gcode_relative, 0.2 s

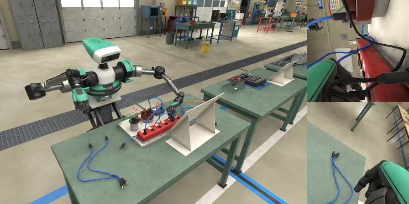R 462 -325 321, 1 1 -100, 99 -14 1, 16, tips 15 25 124, 16 68 125, 6 44 74, -10 40 66, -21 39 60. L 581 285 95, 73 -42 -54, 37 91 -20, 0, tips 3 -43 121, 15 -64 128, 7 -45 63, -10 -43 56, -22 -42 51. Base. Camera 1429 -644 917, -67 57 -48, 63 77 4

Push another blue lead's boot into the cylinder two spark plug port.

T1 G91 G1 X0.0 Y0.0 Z0.0 A0.0 B0.0 C0.0 S15.1
T2 G91 G1 X0.7 Y0.0 Z-1.3 A-0.4 B-0.1 C3.1 S0.0
